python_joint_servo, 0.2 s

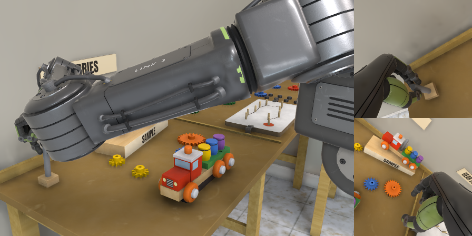R joints 81 52 -72 122 62 -81 55, 465 -155 1052, -1 0 -100, 97 24 -1, 26, tips 15 18 124, 15 76 126, 6 43 74, -10 41 66, -21 39 60. L joints 59 44 -60 74 39 -67 53, 630 349 898, 0 0 -100, -92 -39 1, 9, tips 15 -31 125, 24 -54 126, 6 -56 126, -10 -40 66, -21 -39 60. Torso joints 454. Base. Camera -146 585 1244, 72 -61 -34, -65 -76 1
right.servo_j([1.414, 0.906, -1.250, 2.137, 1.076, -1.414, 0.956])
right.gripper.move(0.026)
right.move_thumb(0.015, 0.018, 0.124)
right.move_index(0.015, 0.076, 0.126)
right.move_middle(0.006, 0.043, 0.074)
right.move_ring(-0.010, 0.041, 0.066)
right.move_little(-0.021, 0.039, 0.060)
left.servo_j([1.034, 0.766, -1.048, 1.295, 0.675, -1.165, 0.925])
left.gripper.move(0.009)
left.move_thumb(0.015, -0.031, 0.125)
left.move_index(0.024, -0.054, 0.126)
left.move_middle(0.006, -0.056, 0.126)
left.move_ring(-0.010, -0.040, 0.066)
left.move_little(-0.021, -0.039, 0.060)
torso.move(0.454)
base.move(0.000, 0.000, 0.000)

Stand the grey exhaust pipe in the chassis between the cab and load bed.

right.move_index(0.015, 0.075, 0.126)
left.servo_j([1.036, 0.765, -1.048, 1.295, 0.675, -1.167, 0.924])
left.gripper.move(0.000)
left.move_thumb(0.016, -0.043, 0.121)
left.move_index(0.023, -0.052, 0.124)
left.move_middle(0.006, -0.052, 0.123)
left.move_ring(-0.010, -0.040, 0.063)
left.move_little(-0.021, -0.039, 0.057)
